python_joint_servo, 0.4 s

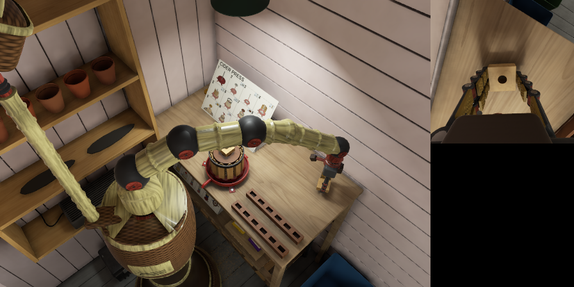R joints 84 60 22 43 0 56 33, 116 -787 42, 0 1 -100, -89 45 1, 53. Torso joints 435. Base. Camera -670 -285 1442, 61 -2 -79, -9 -99 -5
arm.servo_j([1.462, 1.043, 0.384, 0.744, -0.001, 0.970, 0.573])
arm.gripper.move(0.053)
torso.move(0.435)
base.move(0.000, 0.000, 0.000)

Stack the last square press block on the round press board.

arm.servo_j([1.415, 0.707, 0.522, 1.036, 0.007, 0.882, 0.705])
arm.gripper.move(0.043)
